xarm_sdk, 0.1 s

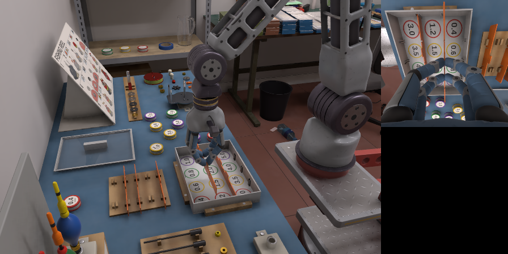R 716 25 80, 1 5 -100, 100 0 1, 0, tips 18 -5 145, 18 6 146, -18 6 146, -18 -5 145. Camera 903 634 583, -20 -82 -54, -97 24 0
arm.set_servo_cartesian([715.9, 25.0, 80.3, 179.4, -2.7, 89.8])
arm.set_gripper_position(0)
arm.move_thumb(18.5, -4.7, 145.4)
arm.move_index(18.4, 6.2, 145.7)
arm.move_middle(-18.4, 5.5, 145.6)
arm.move_ring(-18.4, -5.5, 145.0)

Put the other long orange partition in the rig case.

arm.set_servo_cartesian([715.5, 23.6, 72.8, 178.6, -3.8, 90.2])
arm.move_thumb(18.5, 25.2, 124.5)
arm.move_index(18.4, -35.4, 111.3)
arm.move_middle(-18.4, -35.8, 111.4)
arm.move_ring(-18.4, 34.1, 113.4)
